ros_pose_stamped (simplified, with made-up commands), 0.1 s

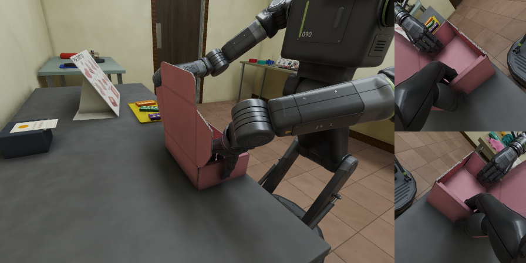R 487 -148 812, 0 0 -100, -12 99 0, 4, tips 16 47 123, 22 67 125, 4 66 124, -13 64 121, -27 66 109. L 485 102 811, 0 0 -100, 13 99 0, 9, tips 15 -37 122, 21 -62 125, 5 -61 124, -13 -61 121, -28 -62 109. Base. Camera 767 445 1143, -45 -78 -43, -88 48 5
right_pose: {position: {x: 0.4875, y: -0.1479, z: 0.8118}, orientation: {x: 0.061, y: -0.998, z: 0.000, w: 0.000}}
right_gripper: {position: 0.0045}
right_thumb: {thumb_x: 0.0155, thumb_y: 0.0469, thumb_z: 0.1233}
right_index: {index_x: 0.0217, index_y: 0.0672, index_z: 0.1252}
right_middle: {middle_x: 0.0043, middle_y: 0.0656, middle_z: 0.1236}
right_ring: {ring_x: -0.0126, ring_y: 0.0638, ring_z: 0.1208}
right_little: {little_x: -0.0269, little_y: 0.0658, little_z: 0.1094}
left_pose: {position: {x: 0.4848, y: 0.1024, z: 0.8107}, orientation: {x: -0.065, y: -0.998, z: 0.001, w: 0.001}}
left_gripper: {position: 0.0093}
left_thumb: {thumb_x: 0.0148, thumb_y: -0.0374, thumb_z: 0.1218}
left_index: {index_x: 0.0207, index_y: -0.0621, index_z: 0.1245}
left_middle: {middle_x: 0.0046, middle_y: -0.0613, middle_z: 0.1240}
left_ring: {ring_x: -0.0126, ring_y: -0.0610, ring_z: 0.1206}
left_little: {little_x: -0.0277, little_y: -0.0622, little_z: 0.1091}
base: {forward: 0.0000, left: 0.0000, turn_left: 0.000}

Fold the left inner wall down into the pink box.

right_pose: {position: {x: 0.4882, y: -0.1511, z: 0.8114}, orientation: {x: 0.061, y: -0.998, z: -0.001, w: 0.000}}
right_gripper: {position: 0.0000}
right_thumb: {thumb_x: 0.0195, thumb_y: 0.0788, thumb_z: 0.1044}
right_index: {index_x: 0.0205, index_y: 0.0474, index_z: 0.1183}
right_middle: {middle_x: 0.0044, middle_y: 0.0566, middle_z: 0.1198}
right_ring: {ring_x: -0.0115, ring_y: 0.0594, ring_z: 0.1191}
right_little: {little_x: -0.0270, little_y: 0.0657, little_z: 0.1094}
left_pose: {position: {x: 0.4853, y: 0.1027, z: 0.8108}, orientation: {x: -0.061, y: -0.998, z: 0.001, w: 0.001}}
left_gripper: {position: 0.0000}
left_thumb: {thumb_x: 0.0178, thumb_y: -0.0563, thumb_z: 0.1148}
left_index: {index_x: 0.0205, index_y: -0.0506, index_z: 0.1207}
left_middle: {middle_x: 0.0045, middle_y: -0.0570, middle_z: 0.1227}
left_ring: {ring_x: -0.0126, ring_y: -0.0602, ring_z: 0.1207}
left_little: {little_x: -0.0278, little_y: -0.0602, little_z: 0.1091}
base: {forward: 0.0001, left: -0.0001, turn_left: 0.000}
